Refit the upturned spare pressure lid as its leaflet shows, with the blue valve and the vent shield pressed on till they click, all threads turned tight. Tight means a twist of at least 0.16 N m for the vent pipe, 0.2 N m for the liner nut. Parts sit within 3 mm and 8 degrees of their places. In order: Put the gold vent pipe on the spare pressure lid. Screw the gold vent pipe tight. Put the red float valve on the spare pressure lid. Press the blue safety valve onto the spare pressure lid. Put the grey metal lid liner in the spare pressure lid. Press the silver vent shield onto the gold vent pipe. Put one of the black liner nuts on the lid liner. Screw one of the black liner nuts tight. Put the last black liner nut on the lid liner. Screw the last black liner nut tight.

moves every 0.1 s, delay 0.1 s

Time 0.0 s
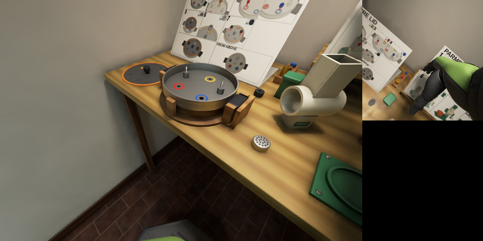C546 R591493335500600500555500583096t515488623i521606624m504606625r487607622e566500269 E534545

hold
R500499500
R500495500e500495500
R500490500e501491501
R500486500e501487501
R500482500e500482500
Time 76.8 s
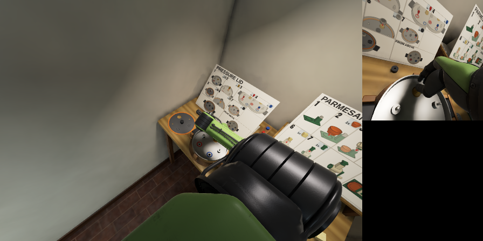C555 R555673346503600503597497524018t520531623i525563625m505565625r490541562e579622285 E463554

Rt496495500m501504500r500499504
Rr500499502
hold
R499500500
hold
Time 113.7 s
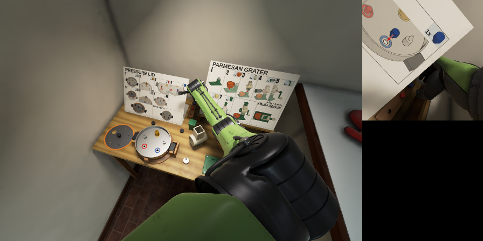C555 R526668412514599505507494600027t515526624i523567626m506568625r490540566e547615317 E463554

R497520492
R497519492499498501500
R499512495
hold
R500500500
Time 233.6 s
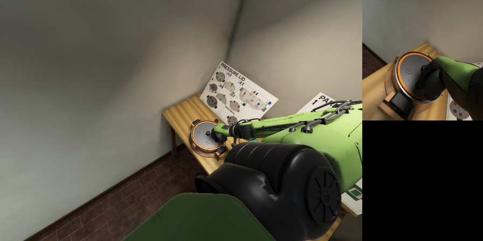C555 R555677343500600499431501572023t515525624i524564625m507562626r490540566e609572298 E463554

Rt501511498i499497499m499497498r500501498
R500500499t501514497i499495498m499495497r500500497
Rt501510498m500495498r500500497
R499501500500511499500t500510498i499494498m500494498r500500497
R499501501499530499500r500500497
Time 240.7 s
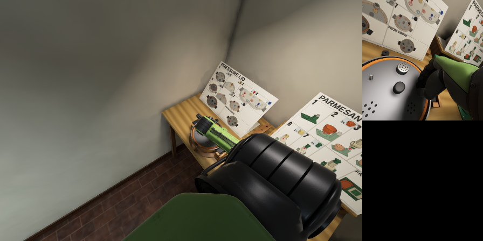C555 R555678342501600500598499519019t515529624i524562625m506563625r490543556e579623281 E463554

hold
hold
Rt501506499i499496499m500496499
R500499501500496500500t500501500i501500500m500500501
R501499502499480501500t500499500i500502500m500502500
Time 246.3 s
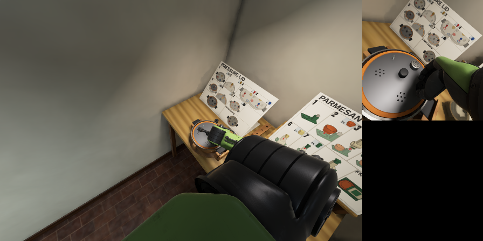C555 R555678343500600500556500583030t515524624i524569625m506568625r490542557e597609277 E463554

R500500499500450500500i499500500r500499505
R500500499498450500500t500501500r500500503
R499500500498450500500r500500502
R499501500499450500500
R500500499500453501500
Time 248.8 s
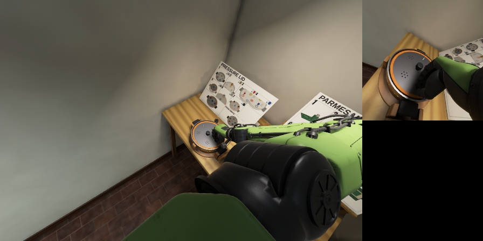C555 R555678343500600499470501596019t514528624i524562625m506561625r490540560e610581290 E463554

R500500500501550500500r500501498
R499500501499550500500i499492498r500501498
R500500502499549500500
R500500502499549500500
R500500502499550500500
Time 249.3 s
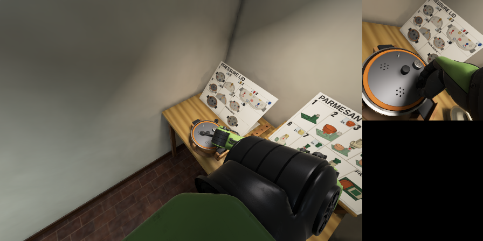C555 R555678342499600500557501582018t514529624i524562625m506561625r490542556e597610277 E463554

R500500501500550498500
R500500501501546497500
R500500501501529497500
Rt505515496i498491497m500492497r499501500
hold
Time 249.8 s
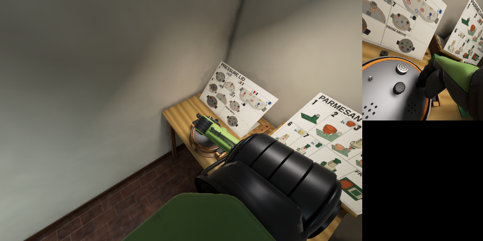C555 R555678342502600500599498517018t513530624i525563626m506562626r490542556e577624282 E463554

hold
Rt503511497i498493498m500494498
R501500502500496500500t501504499i500498499m500498499
R501500502500480502500t500499500i500501500m500501500
R501500502499462503500t500498500i500502500m500503500
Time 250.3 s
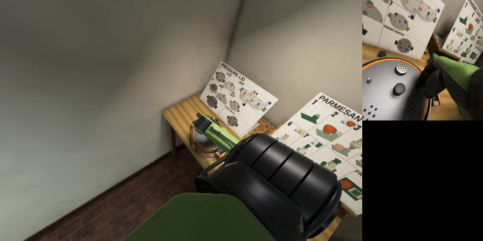C555 R555678342502600500598498517019t514529625i524563626m506562626r489543556e577624282 E463554

R501500502499452502500t500497500i500503500m500504500
R501500501500450500500t500497500i500504500m500504500
R500500500501450500500t500495500i500506500m500506500r501498504
R499500499501450500500r501497506
R499501499501450500500i500502500r501498507
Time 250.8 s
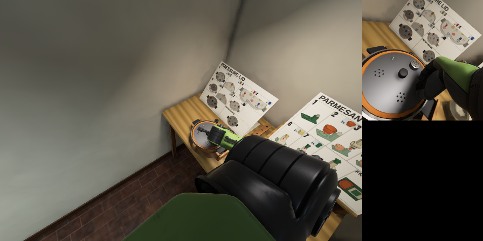C555 R555678343500600500556500583030t515523625i524568626m506568626r490542557e597609277 E463554

R500500499500450500500t501501500r500499506
R500500500499450500500
R499500500498450500500
R499501500498450500500
R500500499500453501500
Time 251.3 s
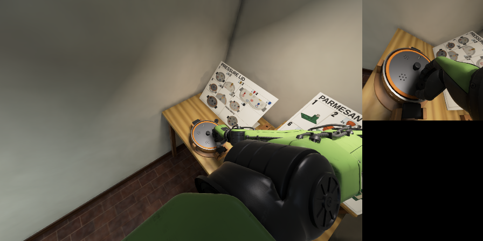C555 R555678343501600499469501595033t515523625i524571626m506571626r490540565e610582290 E463554

R501499499501470501500r500500501
R501499500500489501500
hold
hold
Rt500505500i500495500m501495500
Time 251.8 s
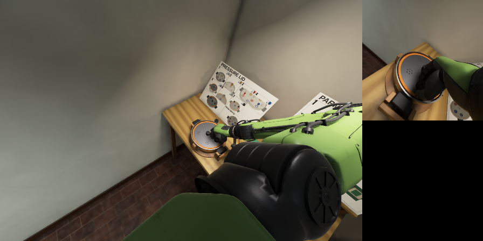C555 R555678342500600500431500572033t515523625i524571626m506571626r490540566e609573297 E463554

Rt500506500i500494500m501494500
Rt500506500i500494500m500494500
Rt500501500i500494500m500494500
Ri500494500m500494500
Rt500503499i499498499m500499499
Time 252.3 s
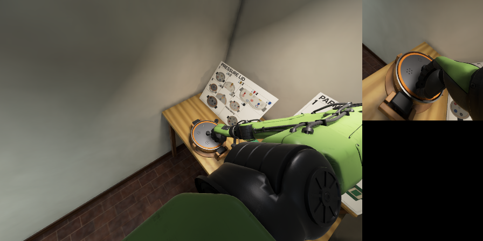C555 R555678342500600500431500572022t515527625i524564626m506564626r490540566e609573297 E463554

Rt500510498i499497499m500497498r500500499
Rt501516496i499495498m499495497r500500497
R500500500500503500500t501519495i499492498m499493497
R499501501499520499500t501517495i499492497r500500497
R499500501499538499500t501517495i498491497m500492497r500500497
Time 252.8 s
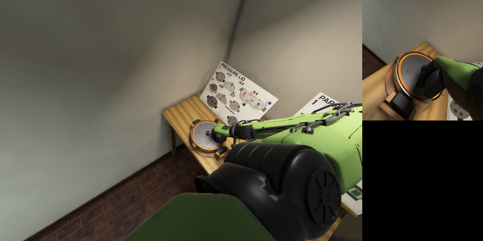C555 R555678342500600500432500573019t515529625i524562626m506563625r490540564e609574297 E463554

R500500500500548500500r500500497
R501500500502550500500r500500497
R501500500502551500500
R500500501501550500500t503518495r500501497
R500500501499550500500
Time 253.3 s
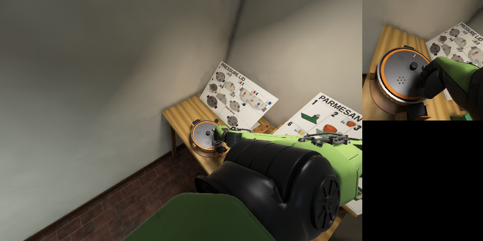C555 R555678342500600500506500600019t514528625i524562625m506562625r490540559e608592282 E463554

R500500501498549500500
R500500501499549500500t503517495r500501499
R501500501500550500500
R501500501500550498500
R500500500501546497500r500501499
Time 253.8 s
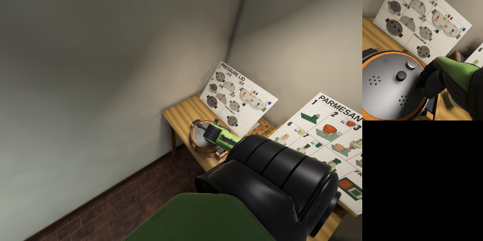C555 R555678342498600500583501556018t514529624i524562625m506563625r490542557e588618277 E463554

R500500500501529497500
hold
hold
hold
R501500501t502508498i499495499m500495498
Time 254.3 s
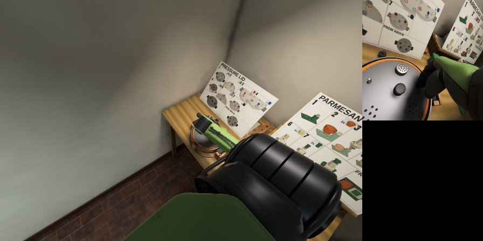C555 R555678342501600501599498515018t514530624i524562626m506563626r490543556e577624282 E463554

R501499501500497500500t499500500i500501500m500501500
R501500501499480502500t500499500i500502500m500502500
R501500501499462503500t500498500i500503500m500503500
R501500500499452502500t500497500i500504500m500504500
R501500500500450500500t500495500i500506500m500505500r500499502
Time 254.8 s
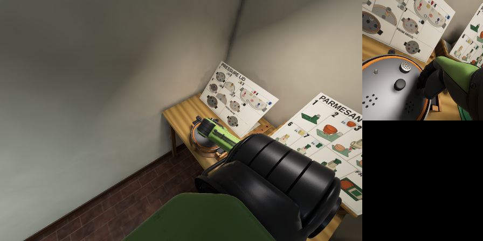C555 R555678342499600500591501542024t514526625i524564626m506566626r490543556e584620279 E463554

R500500500501450500500r500499505
R499500500501450500500t501498500r500498507
R498500499501450500500t501500500r500498506
R499500499500449500500t500501500r500499505
R500500499499449500500t500501500
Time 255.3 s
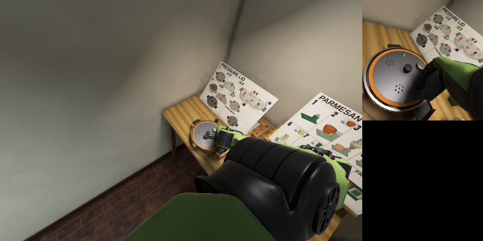C555 R555678343500600501523499597033t515522625i524570626m506570626r490540563e605599279 E463554

R499500500498450500500
R498500500498450500500
R499499499500453501500
R500499499500470501500
R501499499500489501500
